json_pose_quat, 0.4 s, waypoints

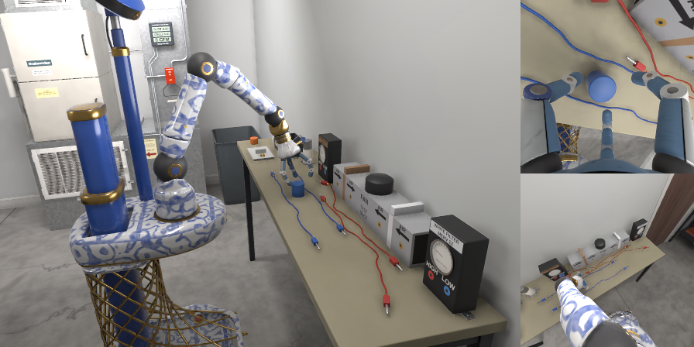R 522 86 76, 30 -17 -94, 0 -98 18, 80, tips 0 -48 147, 42 24 147, -42 24 147. Base. Camera 169 -1200 610, 15 92 -36, 98 -18 -5
{"arm": {"position": [0.522, 0.086, 0.076], "rotation": [0.087, 0.984, 0.011, 0.152], "gripper": 0.080, "thumb": [0.000, -0.048, 0.147], "index": [0.042, 0.024, 0.147], "middle": [-0.042, 0.024, 0.147]}, "base": [0.000, 0.000, 0.000]}

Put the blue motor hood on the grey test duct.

{"arm": {"position": [0.521, 0.085, 0.031], "index": [0.041, 0.024, 0.147], "middle": [-0.041, 0.024, 0.147]}}
